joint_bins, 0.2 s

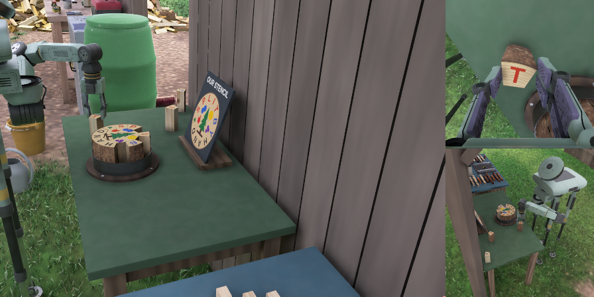R joints -93 104 61 140 59 97 -115, 480 83 123, 0 0 -100, 89 -45 0, 48. Torso joints 585. Base. Camera 232 -1570 775, 40 80 -44, 90 -43 4

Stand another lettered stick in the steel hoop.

129 131 122 123 122 132 130 91 128 128 128 128
